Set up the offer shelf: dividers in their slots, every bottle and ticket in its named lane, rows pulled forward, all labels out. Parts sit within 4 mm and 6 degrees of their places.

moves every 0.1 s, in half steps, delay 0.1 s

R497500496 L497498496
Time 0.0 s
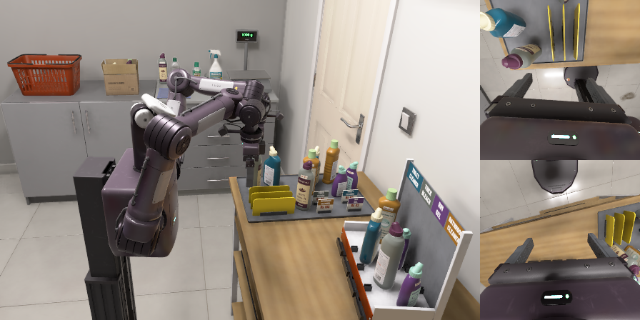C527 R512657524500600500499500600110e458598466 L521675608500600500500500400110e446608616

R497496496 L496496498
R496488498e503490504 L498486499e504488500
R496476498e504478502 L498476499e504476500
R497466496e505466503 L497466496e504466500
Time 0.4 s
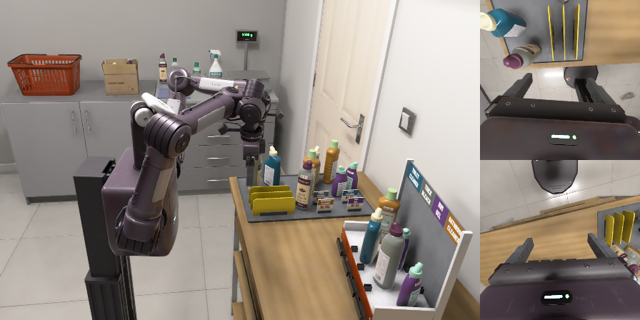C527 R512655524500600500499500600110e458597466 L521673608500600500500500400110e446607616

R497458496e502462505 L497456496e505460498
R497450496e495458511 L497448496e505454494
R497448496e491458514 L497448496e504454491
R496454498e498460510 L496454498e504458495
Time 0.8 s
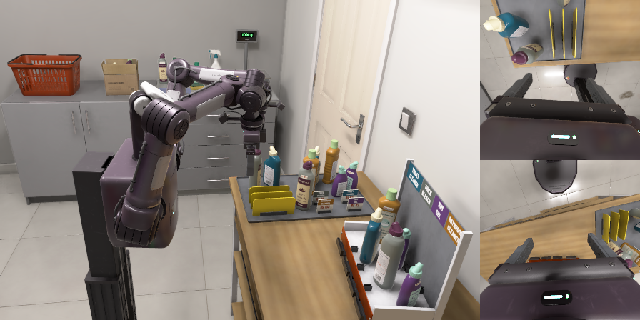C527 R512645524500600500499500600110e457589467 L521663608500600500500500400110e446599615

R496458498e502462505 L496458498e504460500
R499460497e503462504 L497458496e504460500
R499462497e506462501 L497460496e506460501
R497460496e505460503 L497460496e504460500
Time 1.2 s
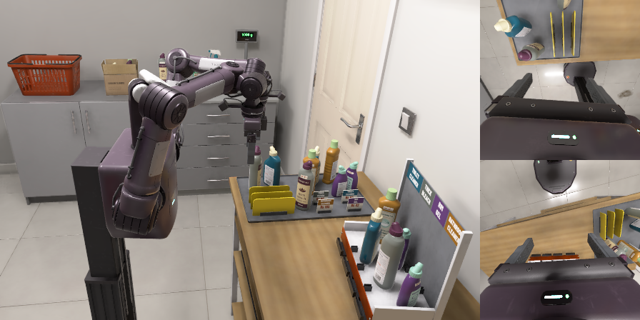C527 R512636524500600500499500600110e457580468 L521654608500600500500500400110e446589615

R497458496e503460504 L497458496e504460500
R496456498e502460505 L496456498e505458498
R496458498e503460504 L496456498e505458498
R496458498e504460502 L497458496e505458498
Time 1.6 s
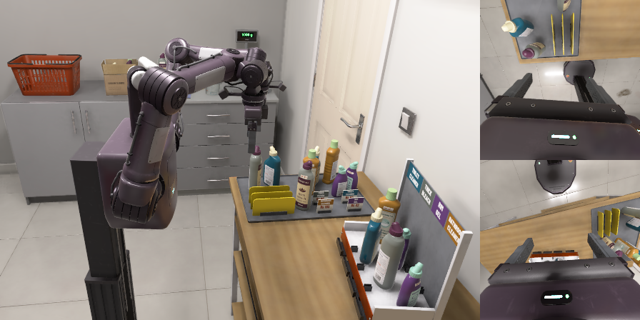C527 R512627524500600500500500600110e457570468 L521645608500600500500500400110e446580615

R497458496e503460504 L497456496e505458498
R497460496e504460502 L499458497e506460501
R497458496e504460502 L499458497e506460501
R497456496e503460504 L496456498e505458498
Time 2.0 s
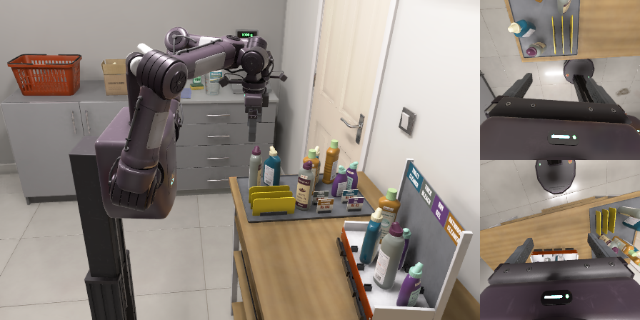C527 R512618524500600500499500600110e457561467 L522635608500600500500500400110e446571615

R497458496e503460504 L496456498e504458497
R495464497e507462499 L496462498e504462502
R495472497e515464492 L495472496e506466507
R497484496e513478495 L497484496e506480505
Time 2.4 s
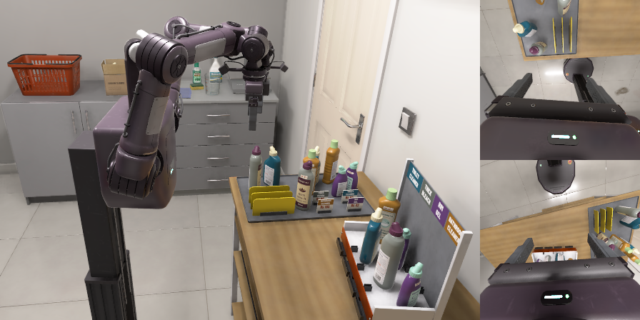C527 R512609524500600500499500600110e457552467 L521627608500600500500500400110e446562615

hold
hold
hold
hold
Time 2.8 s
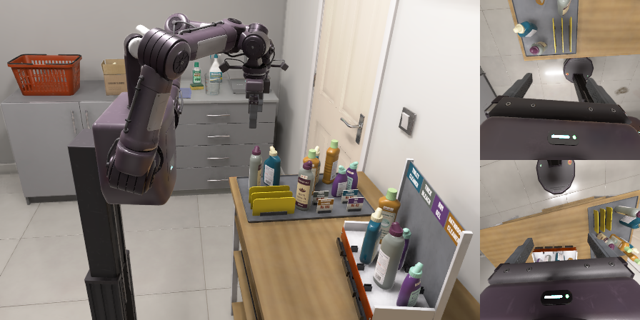C527 R512608524500600500499500600110e459549466 L522626608500600500500500400110e446559616

hold
hold
R496500498502498501500
R498502499504494502500
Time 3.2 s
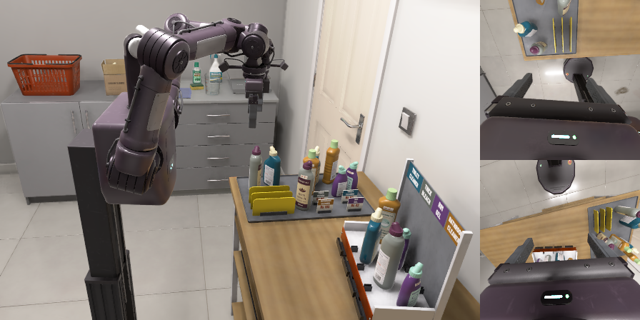C527 R512608524500600500499500600110e459549466 L521626608500600500500500400110e446559616

R497504501505492504500
R495504502506488507500
R494506504508486506500
R494508504510484507500e533512482
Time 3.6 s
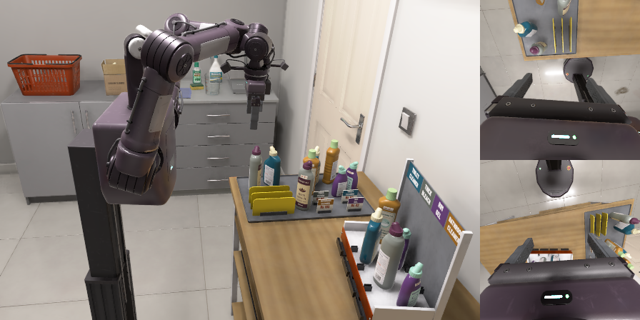C527 R512609525496600504492496600110e461550464 L522626608500600500500500400110e446559616

R494508504513480510500e537516482
R494508504515478511500e537516478
R496508505517476510500e539520474
R496508505520474509500e542524471
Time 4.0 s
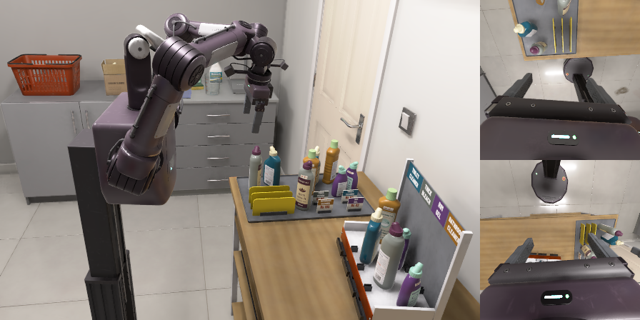C527 R511611527487598512477485596110e468553459 L521626608500600500500500400110e446559616

R496508505522474510500e546528469
R496506503524472511500e546534464
R497504501528472511500
R501504498532472508500e547546456
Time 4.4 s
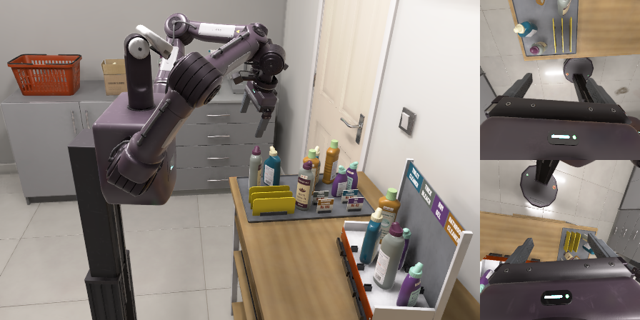C527 R511613528475594525460467585110e477559451 L521626608500600500500500400110e446559616

R504502495534472507500
R509502491537474506500e545558452
R512502488538476505500e543564452
R517502484541478502500e536568451
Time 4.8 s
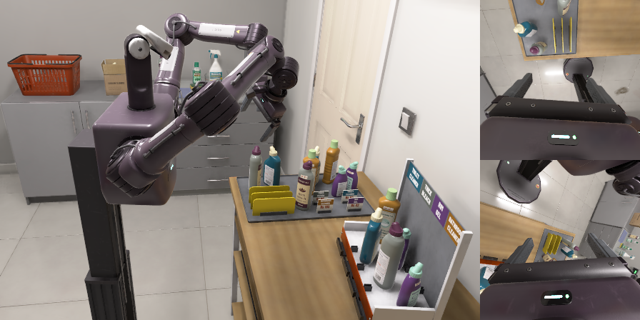C527 R513614527464583542447444563110e487570439 L521626608500600500500500400110e446559616

R522502477543480498500e529574447
R525506470544484496500e523578447
R529508463545488495500e515580445
R535512454544492492500e508582446
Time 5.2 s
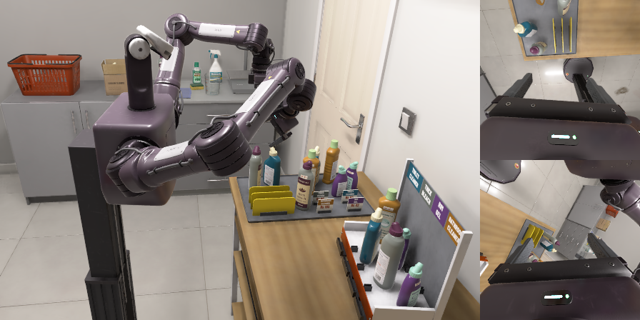C527 R519615522457566562438429534110e493586427 L522626608500600500500500400110e446559616

R538516447543496489500e499584446
R542522440540500486500e490582447
R542530434539506483500e476580449
R541536427536510479500e463576447
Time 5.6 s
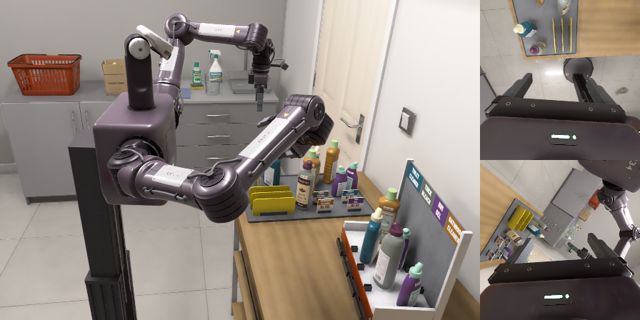C527 R529619510462547579431428509110e493605414 L522626608500600500500500400110e446559616

R539542417531512477500e459570450
R536548409525516474500e450562452
R532554404519518474500e445554457
R525558399513520473500e436544461
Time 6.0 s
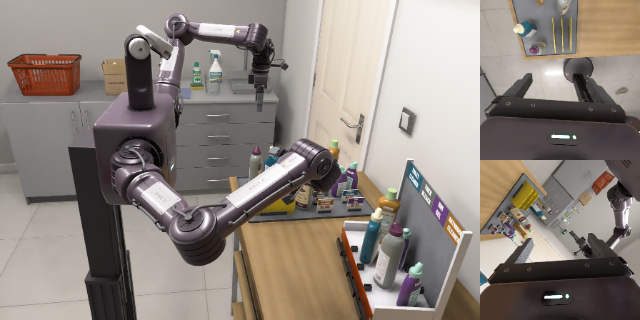C527 R538630491478534592419441502110e482621402 L521626608500600500500500400110e445559616

R519560394506522469500e432536461
R512562391499522469500e428524466
R502562388492520470500e427512472
R495560389486518469500e427500477
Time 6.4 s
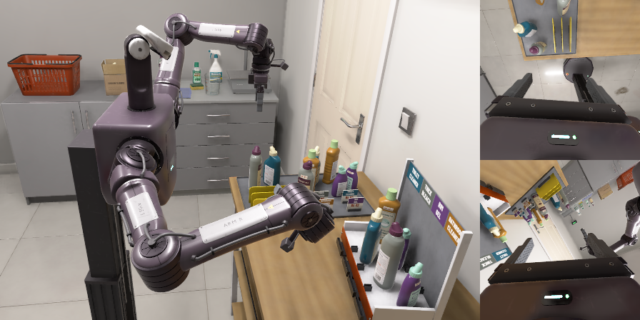C527 R542643467501533594409461515110e466629393 L521626607500600500500500400110e446559616

R488556390481516471500e430488480
R481550391474514470500e433482482
R476544396469508472500e442468488
R471540402465504475500e451458492
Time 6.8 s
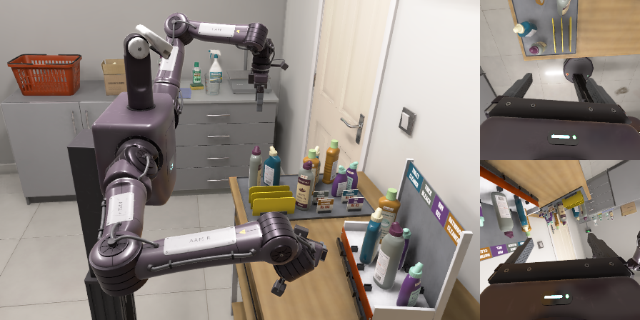C527 R540655442520546587405486530110e449626388 L521626607500600500500500400110e446559616

R470530409463500476500e452456495
R467524416459494479500e463450498
R468516423456490481500e472446502
R472508432455486483500e483442508
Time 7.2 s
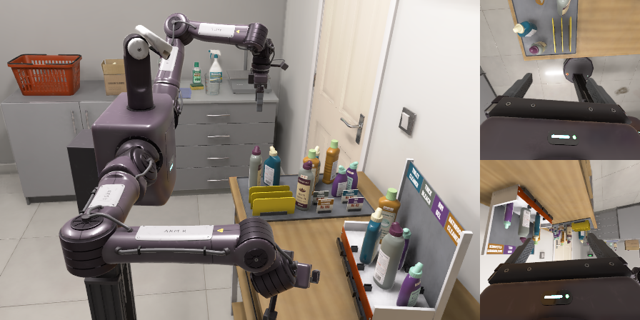C527 R534662421529564571405512528110e438615386 L521626607500600500500500400110e446559616

R476502442456480486500e493438510
R478500452457476488500e502436514
R483496461459472489500e509438518
R489494471460470492500
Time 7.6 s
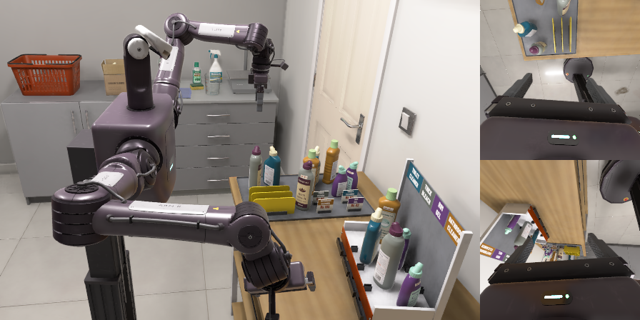C527 R530663409527582551404528505110e435601389 L521626607500600500500500400110e446559616

R494494480462466495500
R497496488464464496500
R503496495466464497500
R504496500470464499500e539458525
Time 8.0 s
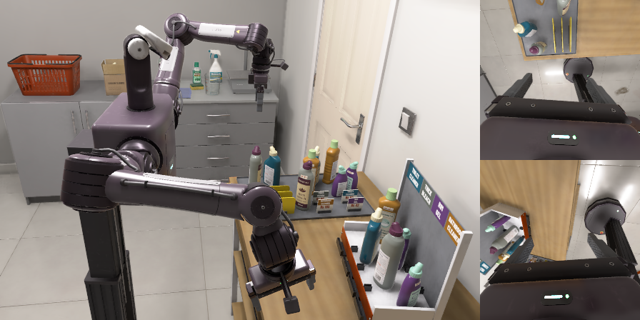C527 R529662404519593532408529472110e439588394 L521626607500600500500500400110e446559616

R506500507473464501500
R507504512477464502500
R510504516479464503500e544474528
R511506519480466504500e544482523
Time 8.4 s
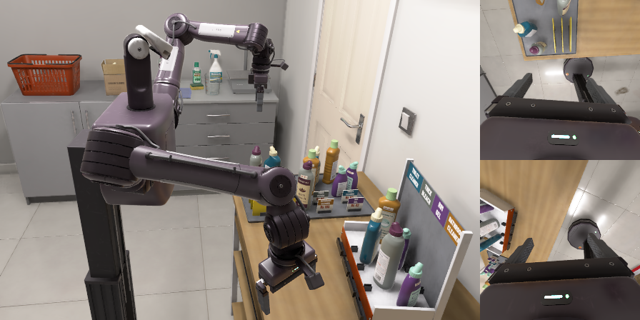C527 R532663406511598517421519442110e447579400 L521626607500600500500500400110e446559616

R508508519483468503500e542482524
R508510521487470505500e539484525
R506510520489472504500e538488522
R506510520489476504500e533490520
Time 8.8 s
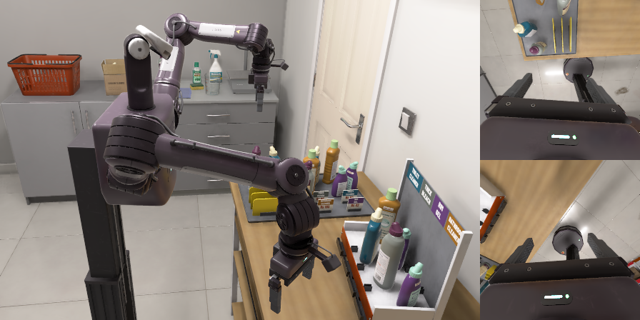C527 R534665410504600507437508423110e456575405 L521626608500600500500500400110e446559616

R504508520492478503500e531494519
R503508517494482504500e527496517
R502508514495486502500e524498514
R501506512497488501500
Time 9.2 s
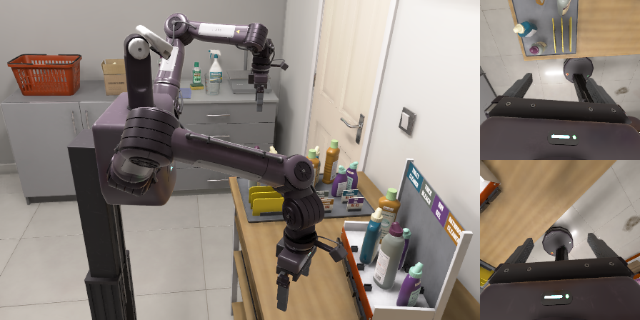C527 R536667414501600501449502414110e461573409 L521626608500600500500500400110e446559616

R498504508497492501500
R498500504497496501500
hold
hold
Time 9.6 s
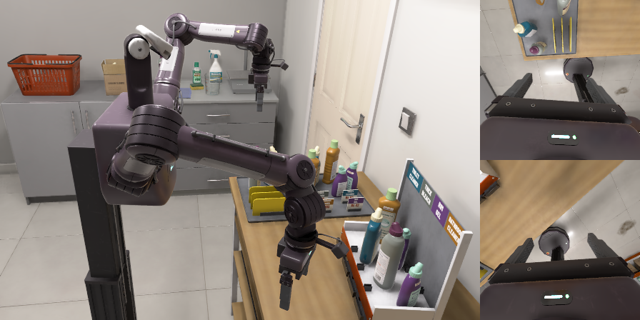C527 R536668415500600500454500411110e463573410 L521626608500600500500500400110e446559616

R496500500
hold
hold
R497498501 B501500505
B503501514
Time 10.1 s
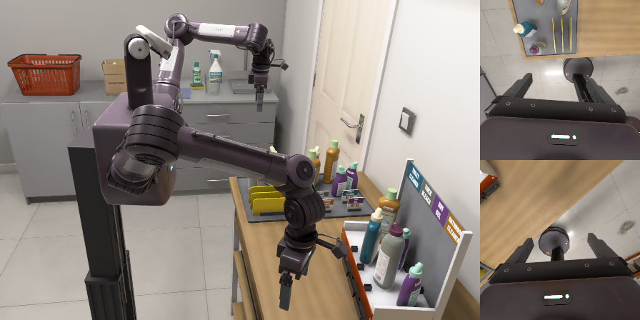C527 R536668415500600500454500411110e463573410 L521626608500600500500500400110e446559616

B505502525
B507502535
B509503544
B511504552
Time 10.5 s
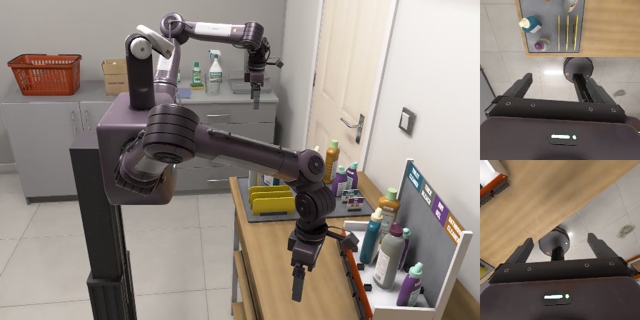C527 R545668424500600500461500408110e473573414 L517626615500600500507500400110e441559618

B512504560
B513504566
B514505571
B515506574
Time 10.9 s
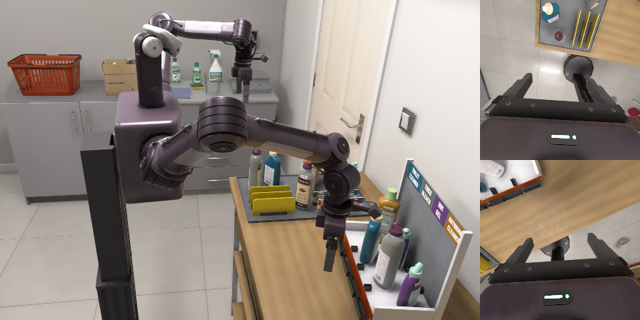C527 R563669446500600500475500403110e496573428 L506626631500600500523500403110e427559623

B515506577
B516506579
B516506579
B515505576
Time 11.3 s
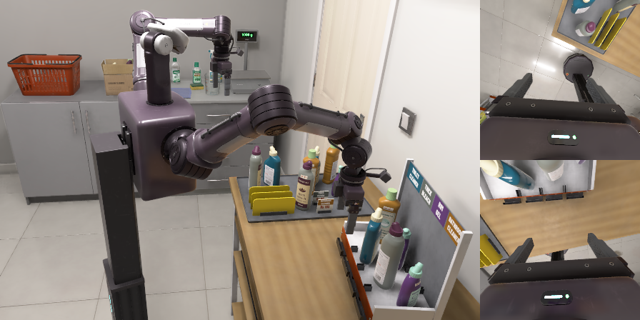C527 R583668490500600500501500400110e521573451 L480626653500600500547500412110e409559625

B514505573
B514505569
B513505564
B512504558
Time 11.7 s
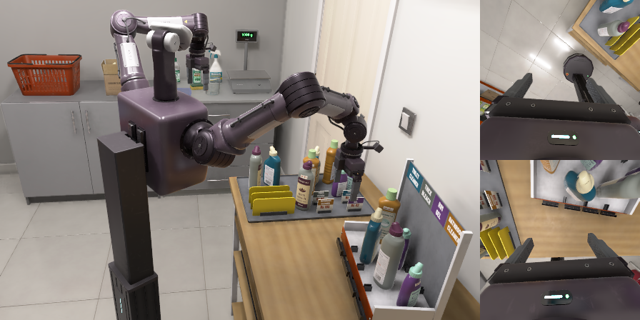C527 R592668531500600500524500403110e540573479 L454626666500600500566500425110e391559623

B510503550
B508503541
B506502532
B505501523
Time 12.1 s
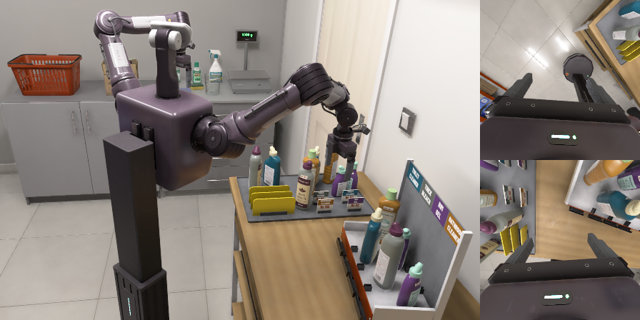C527 R592668560500600499539499408110e549573500 L435626672500600500577500436110e379559619

B503500513
hold
L501498496
hold
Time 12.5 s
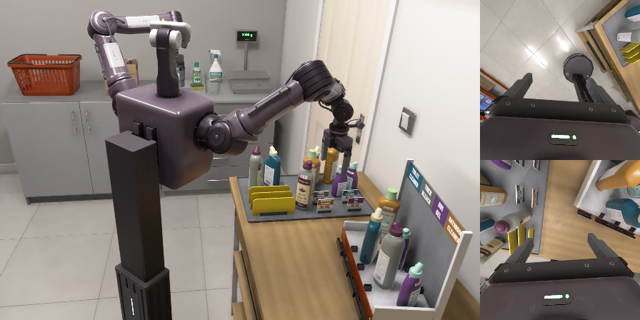C527 R591668568500600500543499410110e551573507 L429626673500600500580500440110e376559617

hold
hold
hold
E495500
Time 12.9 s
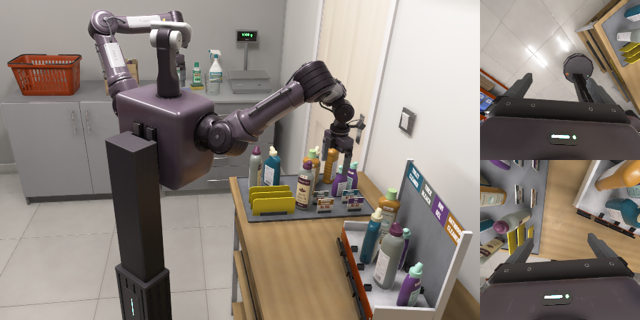C527 R591668567500600500543500410110e551573507 L429626672500600500580500440110e377559617

E479501
E454503
E425505
E396507
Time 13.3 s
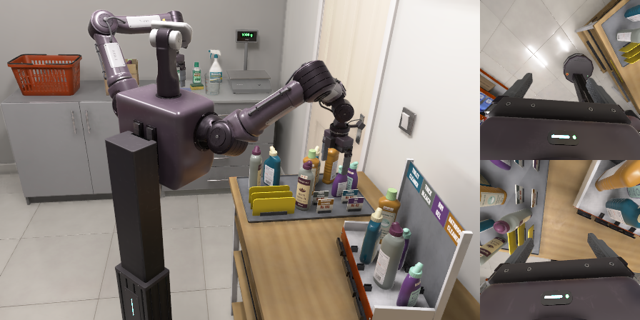C527 R591668568500600500543500410110e551573507 L429626672500600500580500440110e377559617

E372508
E353509
E341510
E336510
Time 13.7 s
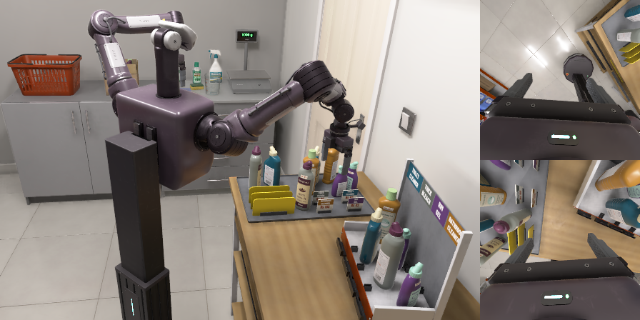C527 R591668568500600500543500410110e551573507 L429626672500600500580500440110e377559617

E339510
E350510
E367509
E390507
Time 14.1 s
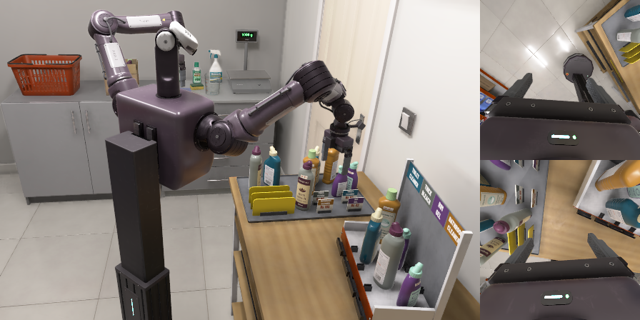C527 R591668567500600500543500410110e551573507 L429626672500600500580500440110e377559617

E418505
E450503
hold
hold
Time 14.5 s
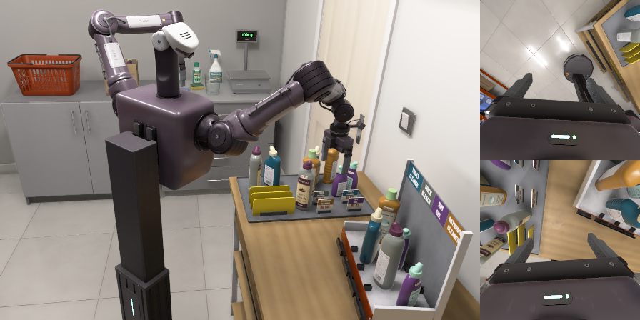C527 R591668567500600500543500410110e551573507 L429626672500600500580500440110e377559617

hold
hold
hold
hold
R504500488500500500460e507510495
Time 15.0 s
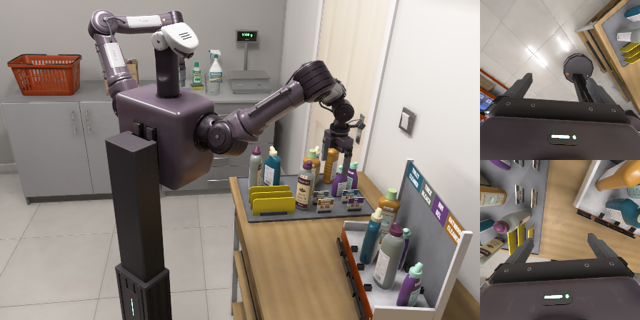C527 R591668567500600500543500410110e551573507 L429626672500600500580500440110e377559617

R510500472500500500460e512520482
R521502451500500500460e509518468
R533502431
R541504415
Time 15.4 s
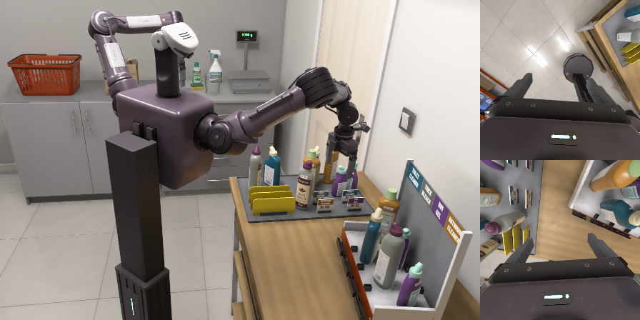C527 R595669560500600500543500410103e552576502 L429626673500600500580500440110e377559617

R544504409500498500465
R545504407
R545504409
R544504409
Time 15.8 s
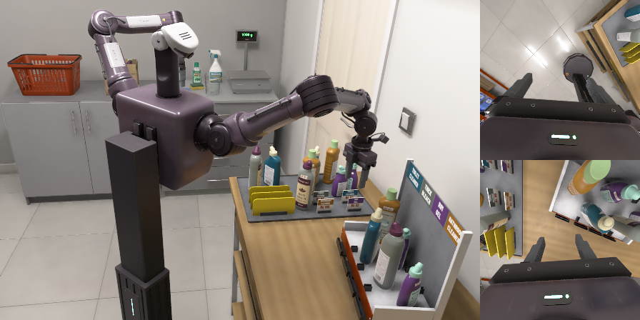C527 R605670540500600500544500410061e551578492 L429626672500600500580500440110e376559617

R544504411
R541504415
R534504424499498498500
R523500445
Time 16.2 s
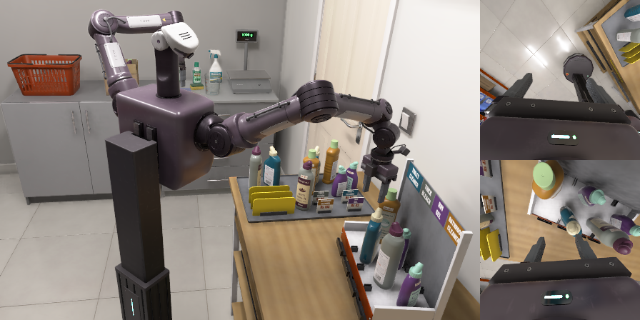C527 R616672521500600500544500410061e550580487 L430626672500600500580500440110e377559618

R513500467
R503498486
hold
hold
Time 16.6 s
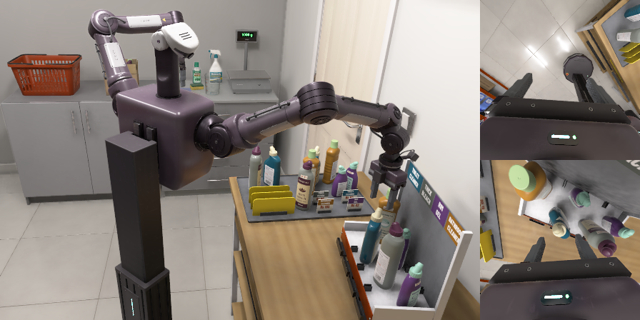C527 R619672515500600500545500411061e550581486 L430626672500600500580500440110e377559618

hold
hold
hold
R495498498
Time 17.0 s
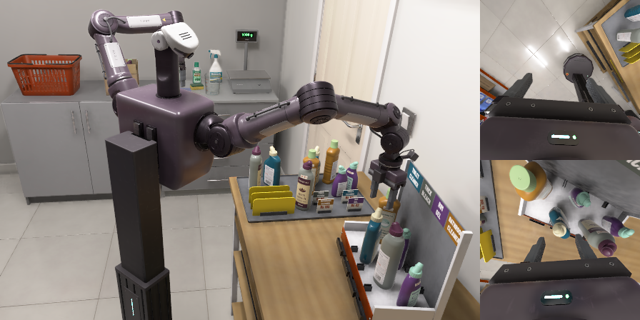C527 R619672515500600500545500410061e550581486 L430626672500600500580500440110e377559618

R492496497
hold
hold
hold
